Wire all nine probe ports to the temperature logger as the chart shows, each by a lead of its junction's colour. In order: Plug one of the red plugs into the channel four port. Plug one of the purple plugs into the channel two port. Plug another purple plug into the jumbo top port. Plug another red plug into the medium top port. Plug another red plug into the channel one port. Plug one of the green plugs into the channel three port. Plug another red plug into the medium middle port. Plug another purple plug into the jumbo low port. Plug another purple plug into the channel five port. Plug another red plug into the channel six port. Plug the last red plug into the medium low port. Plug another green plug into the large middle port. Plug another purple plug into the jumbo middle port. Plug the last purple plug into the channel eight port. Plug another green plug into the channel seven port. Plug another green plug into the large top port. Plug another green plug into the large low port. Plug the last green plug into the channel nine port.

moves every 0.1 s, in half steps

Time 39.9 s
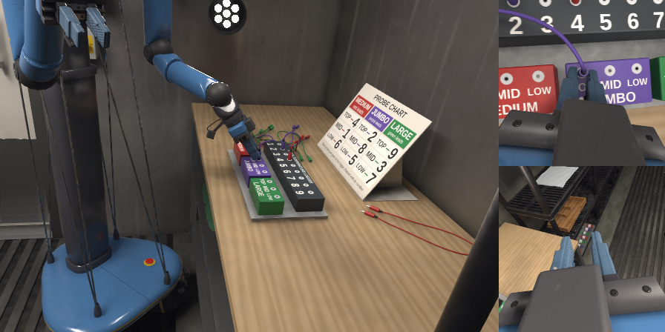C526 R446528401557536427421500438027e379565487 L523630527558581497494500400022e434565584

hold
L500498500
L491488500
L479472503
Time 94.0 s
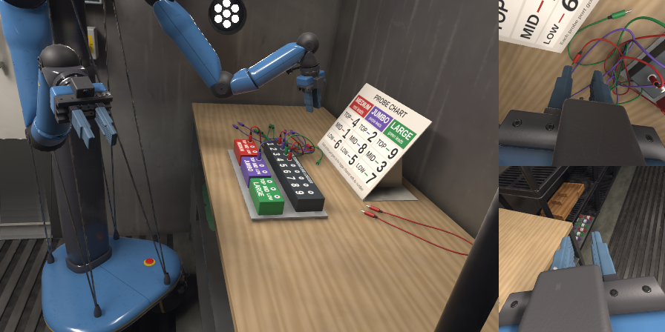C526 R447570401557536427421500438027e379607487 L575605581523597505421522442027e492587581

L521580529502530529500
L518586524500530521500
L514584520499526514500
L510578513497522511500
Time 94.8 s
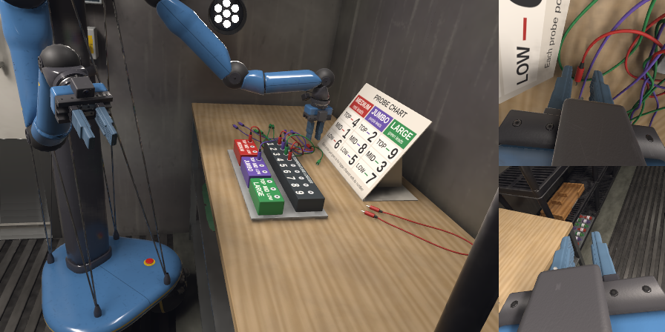C526 R447570401557536427421500438027e379607487 L580635589500600500405500470027e500579586

L500518500500502500500
hold
hold
hold
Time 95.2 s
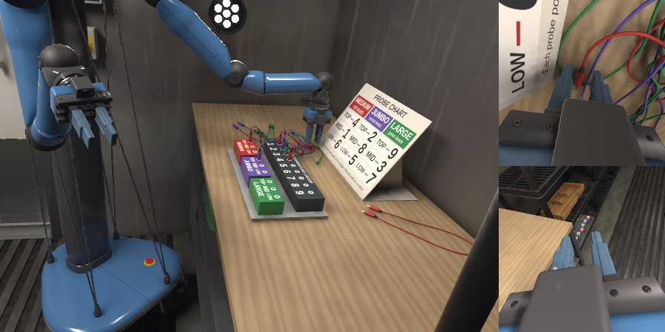C526 R447570401557536427421500438027e379607487 L580638589500600500404500472027e500579586

L498508508500502500490
L494516517
L493522520499502498500
L495526516
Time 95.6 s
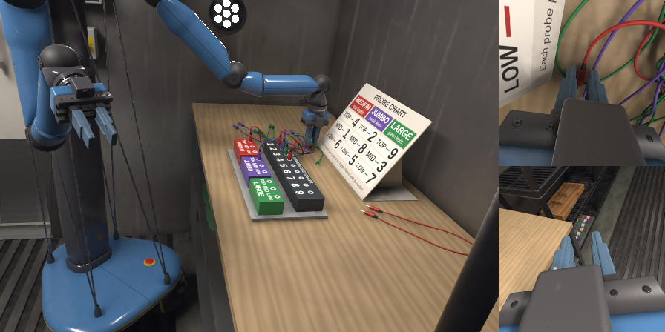C526 R447570401557536427421500438027e379607487 L579642592501600500404501473017e499580587

L497526511498502501500
L498520505
L498514504
L498510501
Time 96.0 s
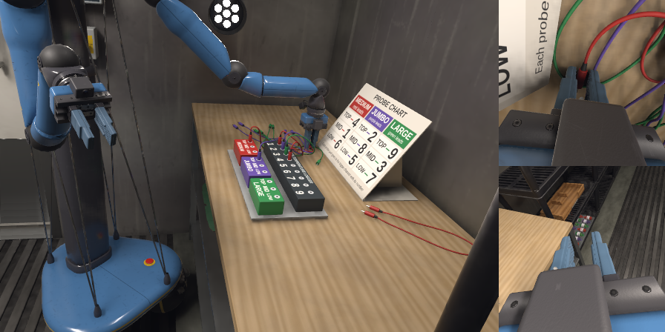C526 R446570401557536427421500438027e379607487 L579645593500600499403500474017e499580588

L498510501
L498510501500500500483
hold
hold
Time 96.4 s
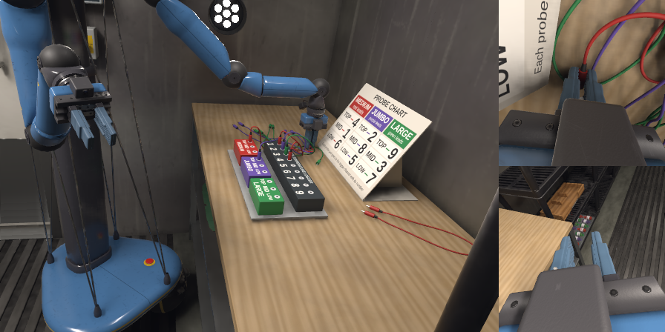C526 R446570401557536427421500438027e379607487 L579645593500600500404500474011e499580588

hold
hold
hold
L501494511500506500500
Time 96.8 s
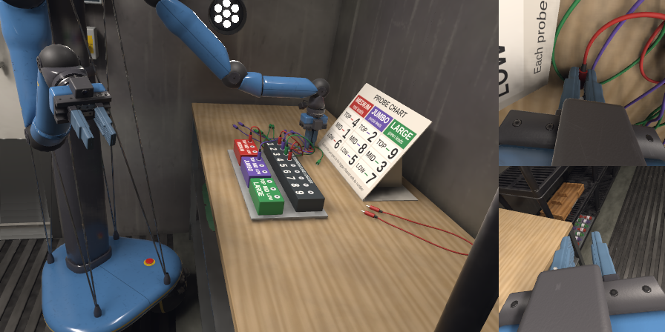C526 R446570401557536427421500438027e379607487 L578645593500600500403500474011e499580588

L501482522500514500500
L504480544500526500500
L505484562500538500500
L505496566500544500500
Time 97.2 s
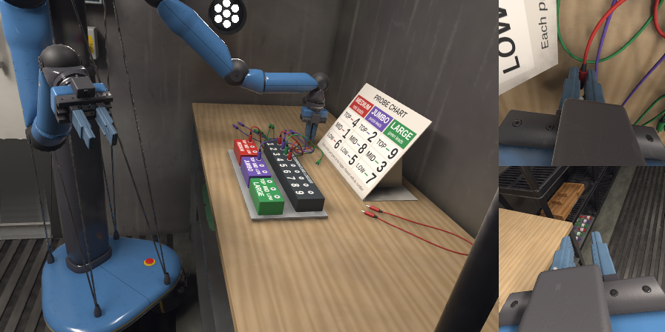C526 R447570401557536427421500438027e379607487 L580642604500600499400500497011e500579592

L507508565502544499500
L507518556502538499500
L508520546502528499500
L506520531500518500500
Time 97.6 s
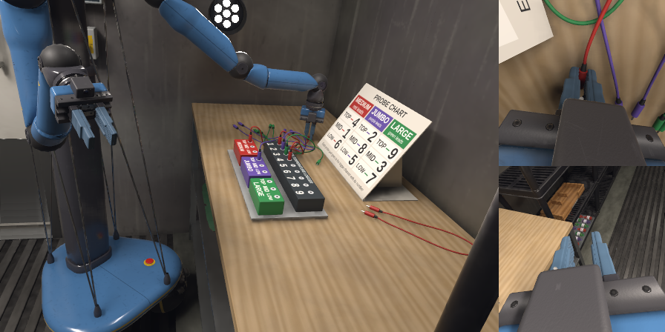C526 R447570401557536427421500438027e379607487 L581645615500600500403500523011e504573598

L505516520500510500510
L501516511500502500503
L501516506504500500500
L503510505519500496500
